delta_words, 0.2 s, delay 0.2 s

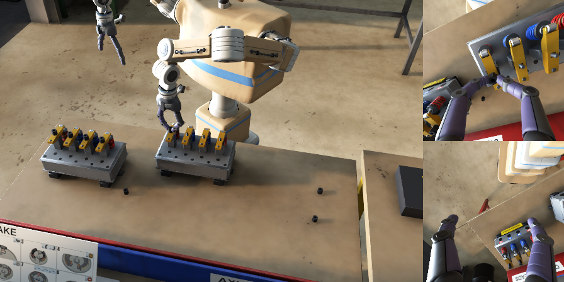R -383 844 1396, 0 100 0, 71 0 -70, 126, tips 0 -74 146, 0 74 147. L -138 958 1093, 0 100 0, 86 0 -51, 8, tips 0 12 144, 0 -13 145. Base. Camera 1142, 0 68 73, 100 -1 0

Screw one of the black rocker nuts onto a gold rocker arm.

R right 0t500500500i500500500 L right 0 cw 53 close 8t500461471i500553450 B500500500
